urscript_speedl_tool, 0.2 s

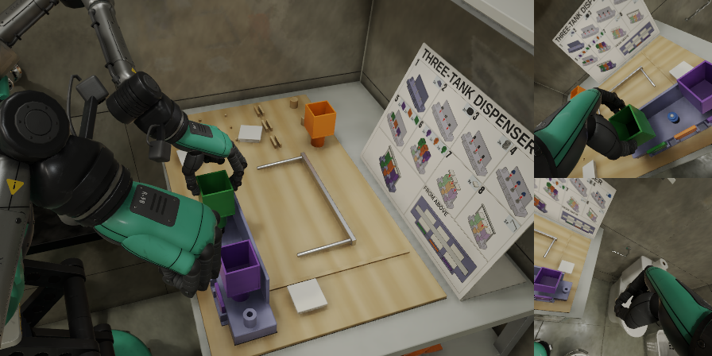R -81 406 290, -1 100 0, 100 1 -3, 0, tips 15 37 123, 18 48 125, 7 44 68, -10 41 61, -22 40 55. L -90 569 597, -1 100 1, -95 0 -31, 51, tips 15 -13 124, 24 -79 125, 6 -78 125, -10 -42 56, -22 -42 51. Base. Camera 729, 0 68 73, 100 0 0

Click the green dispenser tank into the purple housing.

speedl(in_tool([0.000, 0.000, 0.000, 0.00, 0.00, 0.00]), a=5) # right
rq_move(255) # right
set_thumb([0.000, 0.000, 0.000]) # right
set_index([0.000, 0.000, 0.000]) # right
set_middle([0.000, 0.000, 0.000]) # right
set_ring([0.000, 0.000, 0.000]) # right
set_little([0.000, 0.000, 0.000]) # right
speedl(in_tool([0.000, -0.002, 0.024, 0.00, 0.00, 0.00]), a=5) # left
rq_move(159) # left
set_thumb([0.000, 0.000, 0.000]) # left
set_index([0.000, 0.000, 0.000]) # left
set_middle([0.000, 0.000, 0.000]) # left
set_ring([0.000, 0.000, 0.000]) # left
set_little([0.000, 0.000, 0.000]) # left
set_base([0.000, 0.000, 0.00])
